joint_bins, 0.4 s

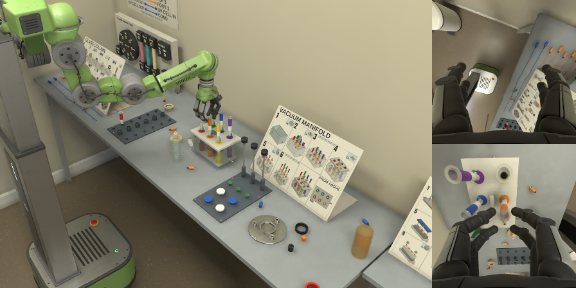R joints 19 11 59 40 125 141 -75, 557 -360 207, 0 0 -100, -100 -3 0, 25, tips 19 -21 147, 18 20 147, -18 19 147, -18 -19 146. L joints 85 10 75 31 112 157 -134, 121 687 284, 0 -1 -100, 95 32 0, 126, tips 18 74 147, 18 -74 147, -18 -74 147, -18 74 147. Torso joints 795. Base. Camera -418 -1652 1204, 51 64 -58, 78 -62 0

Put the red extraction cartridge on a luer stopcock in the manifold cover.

127 125 144 121 118 142 119 53 128 128 128 128 128 128 128 128 128 128 128 128 128 128 128 128 128 128 128 255 128 128 128 128 128 128 128 128 128 128 128 128 128 128 128 128
